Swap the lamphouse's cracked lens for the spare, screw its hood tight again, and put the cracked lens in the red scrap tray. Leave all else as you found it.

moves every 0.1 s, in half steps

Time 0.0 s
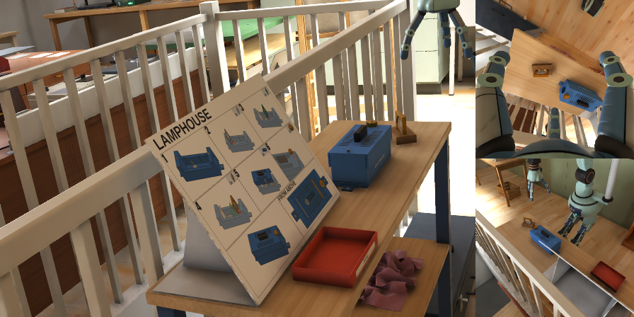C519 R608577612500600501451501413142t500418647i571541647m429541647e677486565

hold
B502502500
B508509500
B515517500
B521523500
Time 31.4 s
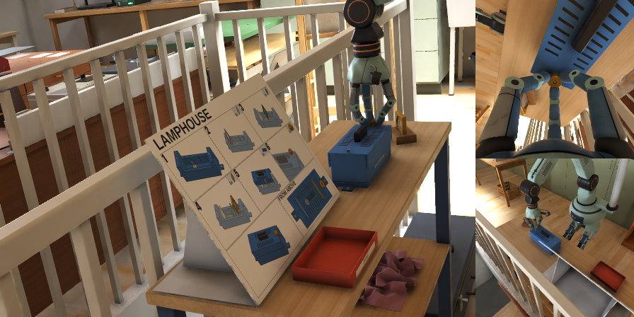C519 R563609598500600500413500549019t500483646i516509645m485508646e628498564

R500498500498392501500
R500498500498394501500
R500498500501396502500
R499498498501392502500
R499498498498394501500
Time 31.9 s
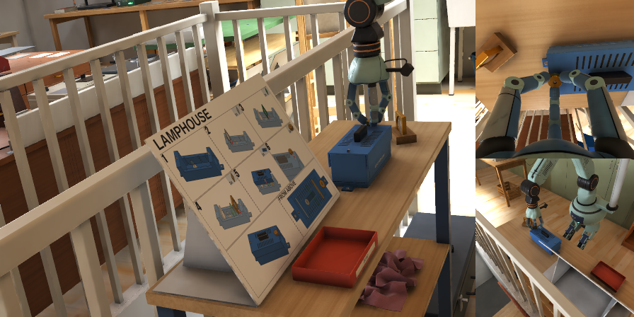C519 R563609598500600500418500443019t500483646i516509646m485508646e628498564

R500498500498394501500
R500498500500394500500
R500498500500392500500
R500498500500394500500
R500498500500394500500
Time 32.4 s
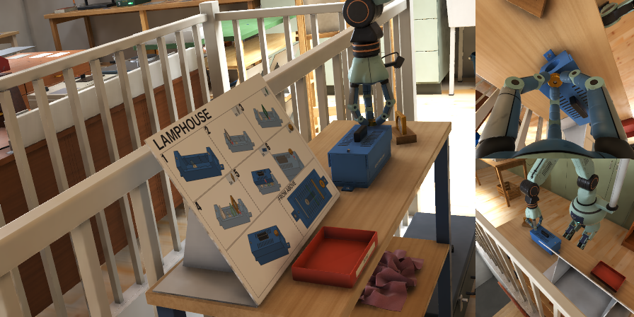C519 R563609598500600500503500400019t500483646i516509646m485509646e628498565

R500498500498396501500
R500498500498396501500
R502498499501410502500
R502498499501426502500
R500498500500458500500
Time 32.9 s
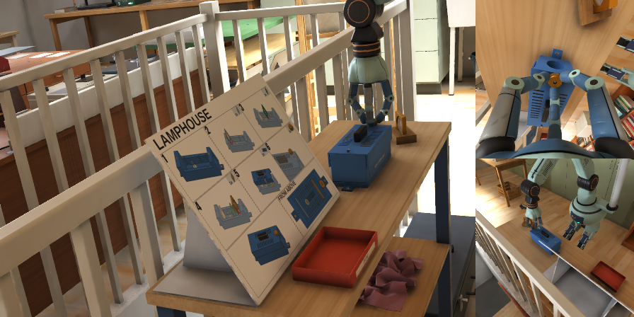C519 R563609598500600500575500434019t500483646i516509646m485509646e628498564

hold
Rt500507497i493494496m509496496
hold
hold
hold
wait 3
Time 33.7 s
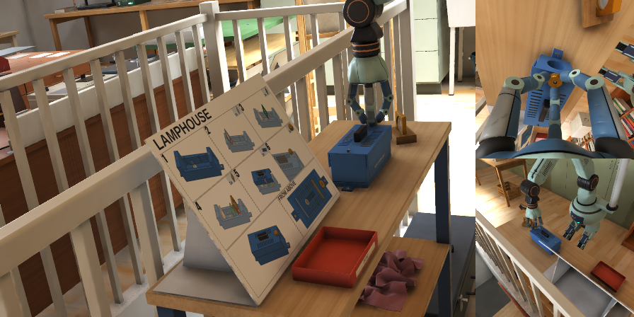C519 R563609598500600500576500436020t500483646i517509646m485509646e628498564

R503496501500504500500t500504498i496497498m504498498
R503496501500514500500t500499500i499500500m501500500
R500498500500536500500t500498500i502501500m498501500
R500498500500564500500t500497500i503502500m497501500
R500500500500588500500
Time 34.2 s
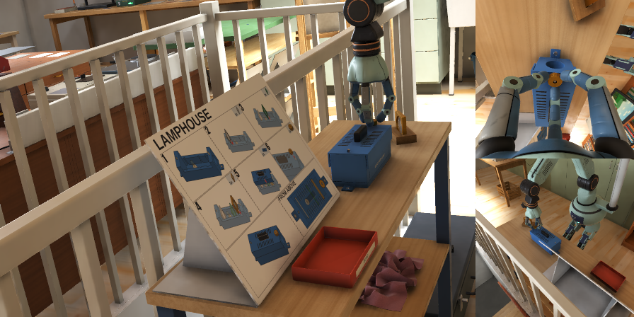C519 R563609598500600500556500417024t500480647i518509646m483511647e628498564

R500500500499604498500
R500500500499610498500t500498500i500501500m499501500
R500500500502612499500
R500500500502614499500
R500500500500614500500i500500501m499500500
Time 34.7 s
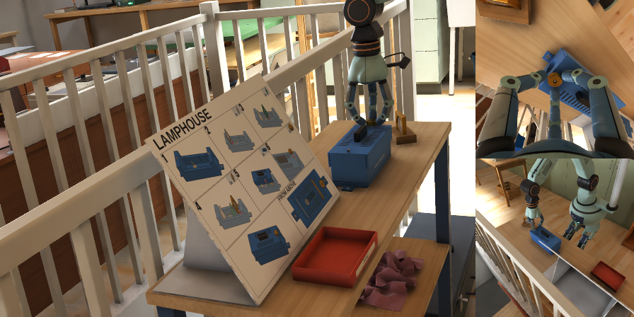C519 R563609598500600500458500409028t500478647i519511646m481511647e628498564

R500502500499614498500
R500500500499614498500
R500500500502612499500
R500500500502612499500
R500500500500612500500
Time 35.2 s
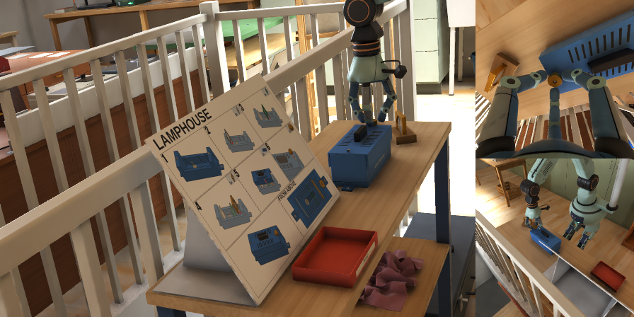C519 R563609598500600500400500493029t500477647i519511647m480511647e628498564

R500500500500614500500
R500500500500612500500
R500500500500614500500
R500500500500614500500
R500500500501614497500
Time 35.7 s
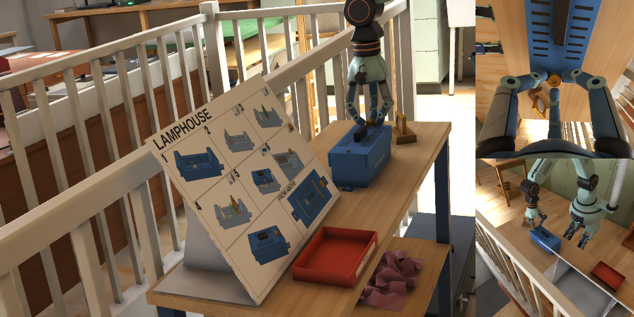C519 R563609598500600500446500584029t500477647i519511647m480511647e628498564

R500500500501612497500
R500500500500614500500
R500500500500612500500
R500500500502612499500
R500500500502614499500
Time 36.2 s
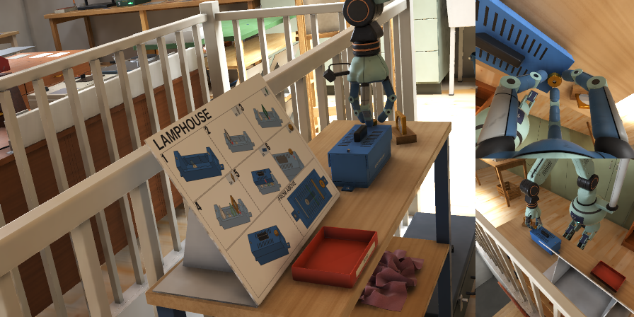C519 R563609598500600500548500588029t500477647i519511647m480511647e628498564

R500500500500612500500
R500500500500614500500
R500500500502610499500
R500500500502596499500
R500500500500578500500
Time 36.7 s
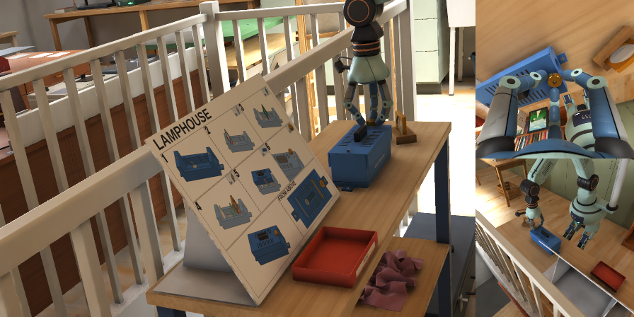C519 R563609598500600500600500505029t500477647i519511647m480511647e628498564

R500500500500544500500
hold
hold
hold
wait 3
R500502500
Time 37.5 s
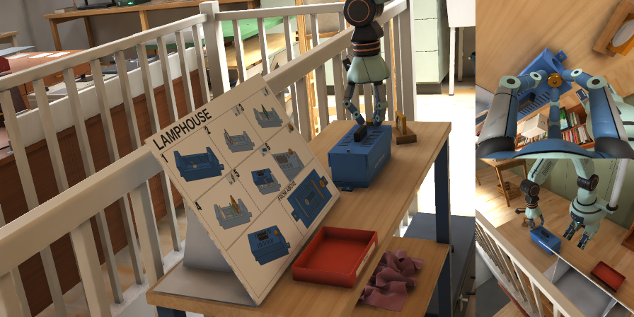C519 R563609598500600500599500486029t500477647i519511647m480511647e628498564

hold
hold
hold
Rt500505500i495497500m504498500
hold
Rt500505500m504498500
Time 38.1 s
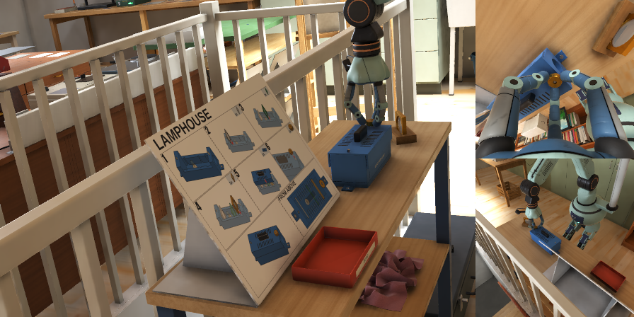C519 R563609598500600500599500486022t500481647i516509648m483510647e628498564

Rt500501499i497499498m502499499
Rt500504498i493496496m506497497
Rt500508496i489494494m510494495
R500500500500484500500t500507497i490494495m509495496
R500498500500454500500
R500498500500424500500
R500498500500402500500t500507497m509496495
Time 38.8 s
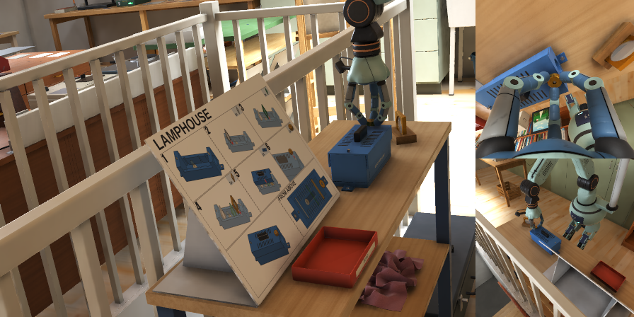C519 R563609598500600500598500518020t500482646i515509646m484509646e628498564

R500498500498390501500
R500498500498388501500t500508496i489493494m511495494
R500498500498386501500t500509496i488492493m512494494
R500498500500384500500i487492493m513494494
R500498500501386502500
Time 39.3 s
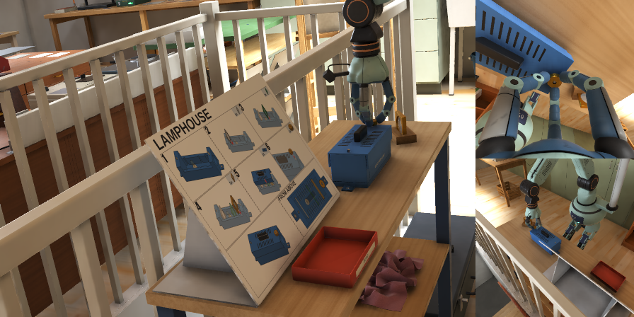C519 R563609598500600500533500595019t500482646i515508646m484509646e628498564

R500498500499386503500
R500498500498386501500
R500498500500386500500
R500498500500384500500
R501498502498386501500
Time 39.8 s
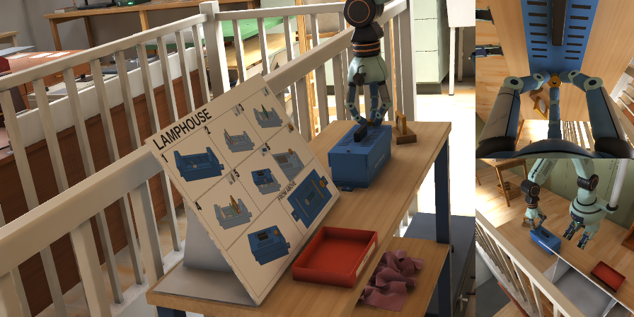C519 R563609598500600500441500580019t500482646i515508646m484509646e628498564

R501498502498386501500
R500498500500386500500
R500498500500384500500
R500498500500386500500
R500498500498388501500
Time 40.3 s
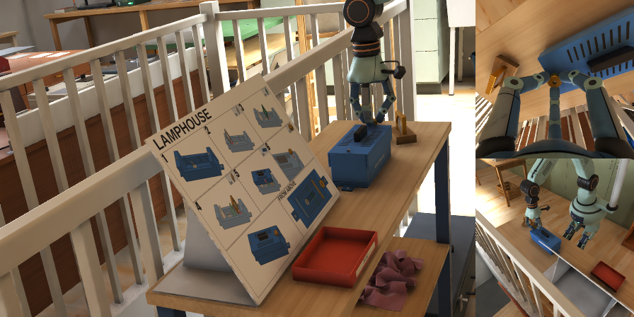C519 R563609598500600500403500476019t500482646i515508646m485509646e628498564

R500498500498384501500
R500498500501386502500
R500500500501386502500
R500500500500386500500t500510495m511493494
R500498500500384500500
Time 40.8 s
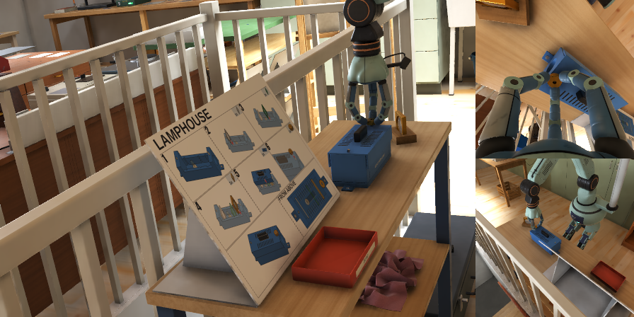C519 R563609598500600500476500403019t500482646i516508646m485509646e628498564

R500498500498386501500
R500498500498388501500
R500498500500394500500
R500498500500410500500
R500498500500438500500
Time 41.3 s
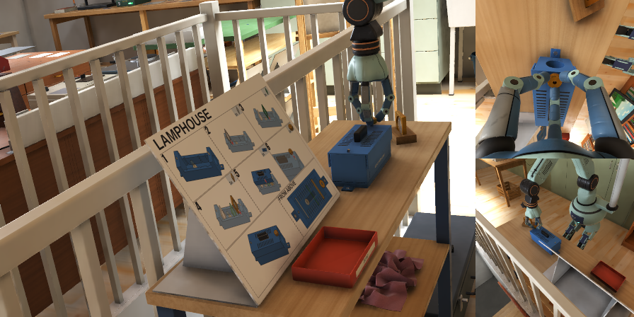C519 R563608598500600500568500427019t500483646i515508646m485509646e628498564

R500500500500472500500
hold
Rt500506498i491495496m507495497
hold
R500492500
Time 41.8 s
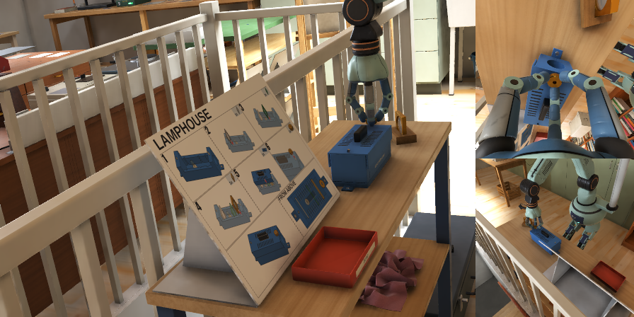C519 R563608598501600500577500436020t500482646i516508646m484509646e628498564

R500480500t500507497m507495496
R501472506500510500500
R503470517500526500500
R501474531500542500500
R502488545500552500500
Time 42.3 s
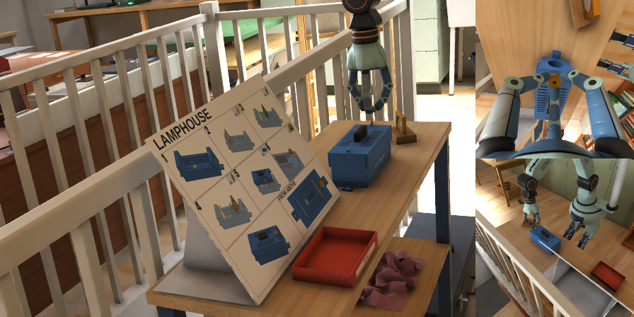C519 R564602602500600500564500423020t500482646i515508646m484509646e630497564

R503498554500560500500
R504500557500562500500t500508496i489494494m510494495
R503502555500562500500t500510495i488493493m511493494
R503504554502562499500i487493493
R504516548502560499500m512493494
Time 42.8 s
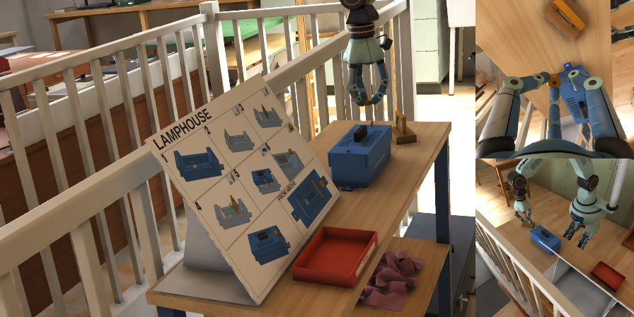C519 R564602617500600500511500401019t500483646i515508646m484509646e628501571

R504534539500556500500
R501554527500550500500
R500568516502542499500t500508497i490494495m510494495
R501574506502536499500t500506497i492495496m508495496
R500574500501530502500t500507497i490494496m509494496
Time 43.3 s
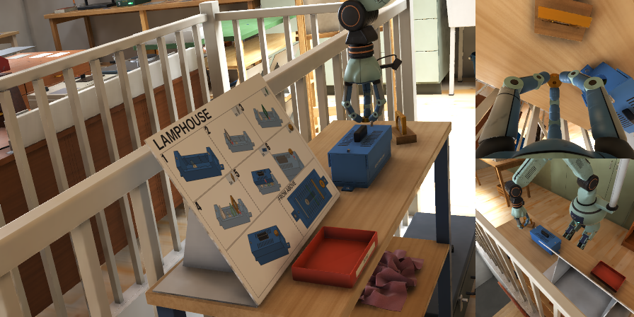C519 R565615623500600500470500405019t500482646i515508646m484509646e623508578

R500562500501522502500t500509496i489494495m510493495
R500544500500516500500t500510496i487493494m512493494
R500530500500510500500t500508496i489494494m510494495
R500522500t500507497i492495496m508495496
R500512500
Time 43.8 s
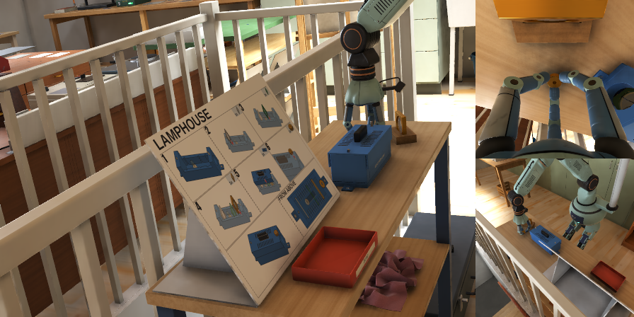C519 R565628623500600500454500411019t500482646i515508647m484509646e619513580

hold
hold
R502500499t500505498i493496497m506496497
Rt500502499i498499499m502499499
R500500500t500499500i501501500m499501500
Rt500497500i503502500m497502500
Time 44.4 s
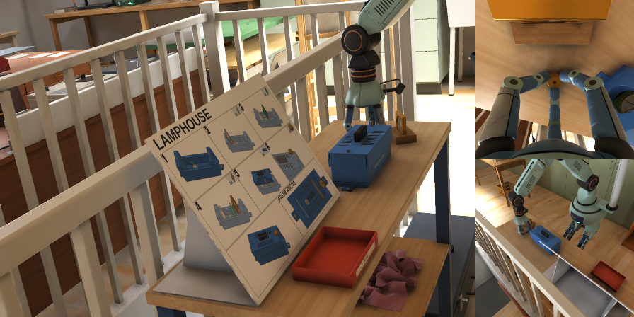C519 R565629623500600500455500411022t500481646i516509647m483509646e619513581

Rt500495500i504502500m496502500
Rt500483500i515509499m486508500
Rt500485500
Ri510506500m490506500
Rt500497500
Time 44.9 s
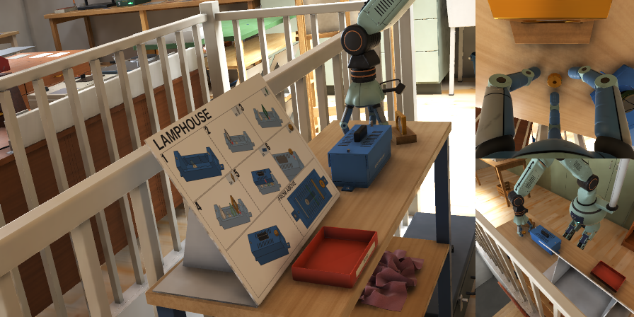C519 R565629623500600500455500411051t500466646i529516646m471516646e619513581

hold
R500498500
R500486500500502500500
R500468500500504500500
R500446500500508500500
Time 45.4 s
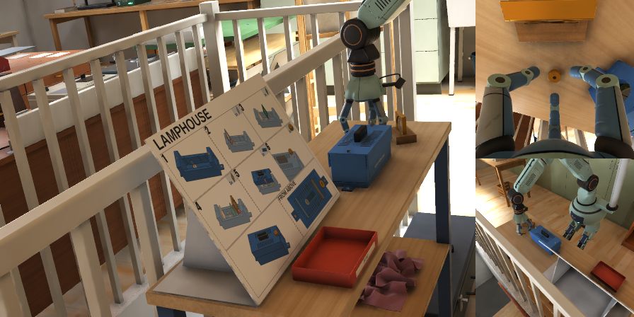C519 R565624623500600500453500412055t500464646i531518647m469518646e620511580

R499428498500512500500
R497414495500518500500
R497410486500526500500
R491422468499540498500
R487442452499554498500
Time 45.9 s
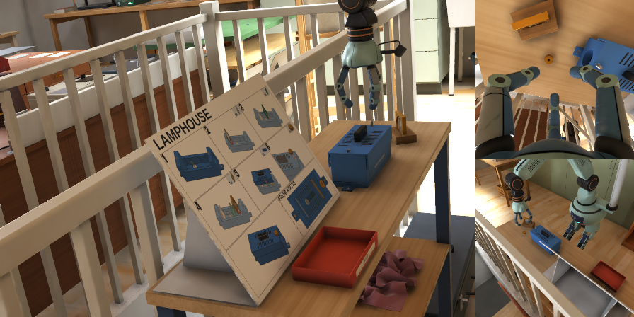C519 R564602618500600500430500428055t500464646i531518647m469518646e627502573

R483470441501560497500
R482490435499562498500
R482498432500562500500
R483500434500560500500
R483500434499560498500
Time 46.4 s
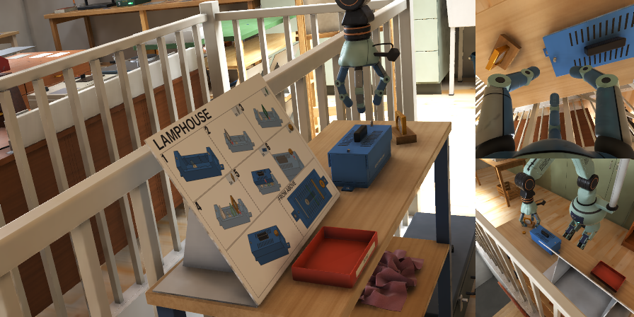C519 R559600600500600501402500478055t500464646i531518647m469518646e628498565

R483500434499562498500
R482500432500562500500
R482500435500560500500
R483500441498556501500
R487504448498548501500
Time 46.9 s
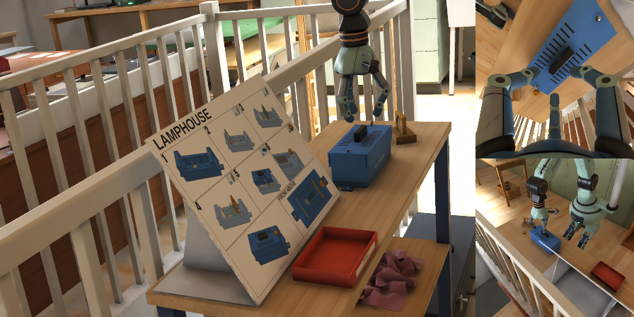C519 R555600583500600500405500533055t500464646i531518647m469518646e628497559

R491508464500534500500
R494512478500520500500
R497510490498510501500
hold
R501500502500500500500
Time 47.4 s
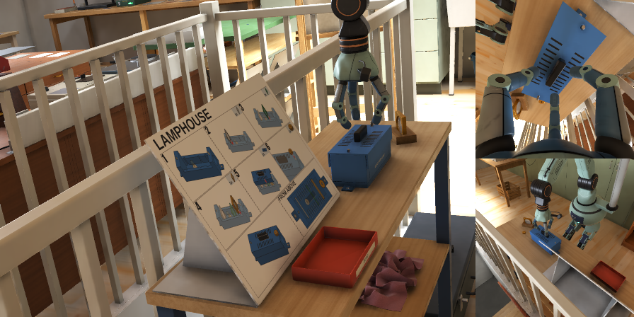C519 R553602578500600500411500546055t500464646i531518647m469518646e627497557

hold
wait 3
R500508500
R499518498
R499524498
R500524500
